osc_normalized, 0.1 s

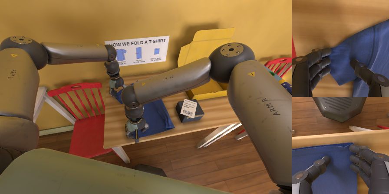R 346 109 22, -1 0 -100, -38 93 1, 40, tips 0 -30 145, 23 28 147, 0 28 147, -23 28 147. L 588 298 23, 0 0 -100, 37 -93 0, 40, tips 0 29 145, 23 -28 146, 0 -28 146, -23 -28 146. Base. Head 11 52. Camera 129 17 624, 60 12 -79, 20 -98 0

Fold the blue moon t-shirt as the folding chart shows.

[-0.002, 0.001, -0.010, 0.000, 0.000, 0.000, 0.35, 0.000, 0.000, 0.000, 0.000, 0.000, 0.000, 0.000, 0.000, 0.000, 0.000, 0.000, 0.000, 0.000, 0.001, -0.010, 0.000, 0.000, 0.000, 0.36, 0.000, 0.000, 0.000, 0.000, 0.000, 0.000, 0.000, 0.000, 0.000, 0.000, 0.000, 0.000, 0.000, 0.000, 0.000, 0.000, 0.000]
